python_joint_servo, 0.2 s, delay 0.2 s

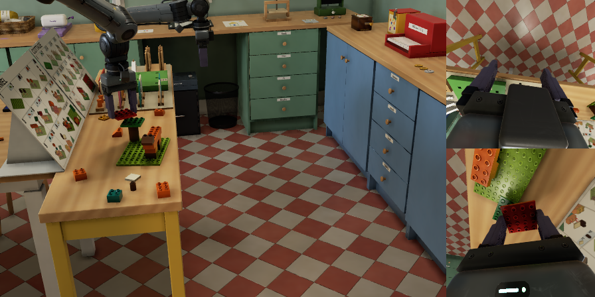R joints 31 73 -81 124 -55 -37 7, 219 -324 871, 0 0 -100, -86 -51 0, 63. L joints 12 -2 -10 88 3 -100 7, 495 171 894, 0 0 -100, 0 -100 0, 94. Torso joints 554. Base. Camera 416 -1845 1389, 6 91 -40, 100 -9 -4
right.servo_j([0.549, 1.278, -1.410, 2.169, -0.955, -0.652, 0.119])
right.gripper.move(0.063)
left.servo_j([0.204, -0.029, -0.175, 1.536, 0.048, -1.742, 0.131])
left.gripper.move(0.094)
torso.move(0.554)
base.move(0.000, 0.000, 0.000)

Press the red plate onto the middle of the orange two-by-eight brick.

right.servo_j([0.587, 1.333, -1.312, 1.974, -0.966, -0.447, 0.412])
right.gripper.move(0.054)
